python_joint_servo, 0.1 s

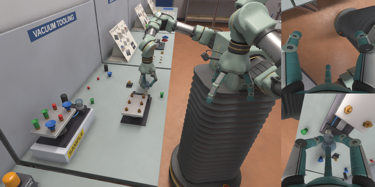R joints 107 24 -110 101 -103 89 -116, 484 -91 124, 0 0 -100, 96 -29 0, 31, tips 0 -22 146, 22 12 146, -20 12 146. L joints 134 69 -85 127 -110 152 -84, 268 327 345, 0 0 -100, 0 -100 0, 142, tips 0 82 147, 71 -41 147, -71 -41 147. Torso joints 373. Base. Camera 611 817 700, -8 -81 -57, -100 10 1
right.servo_j([1.868, 0.425, -1.918, 1.772, -1.801, 1.557, -2.033])
right.gripper.move(0.031)
right.move_thumb(0.000, -0.022, 0.146)
right.move_index(0.022, 0.012, 0.146)
right.move_middle(-0.020, 0.012, 0.146)
left.servo_j([2.336, 1.197, -1.484, 2.215, -1.920, 2.648, -1.473])
left.gripper.move(0.142)
left.move_thumb(0.000, 0.082, 0.147)
left.move_index(0.071, -0.041, 0.147)
left.move_middle(-0.071, -0.041, 0.147)
torso.move(0.373)
base.move(0.000, 0.000, 0.000)

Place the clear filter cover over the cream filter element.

right.servo_j([1.861, 0.421, -1.918, 1.771, -1.803, 1.549, -2.045])
right.gripper.move(0.016)
right.move_thumb(0.000, -0.011, 0.141)
right.move_index(0.007, 0.004, 0.138)
right.move_middle(-0.005, 0.003, 0.138)
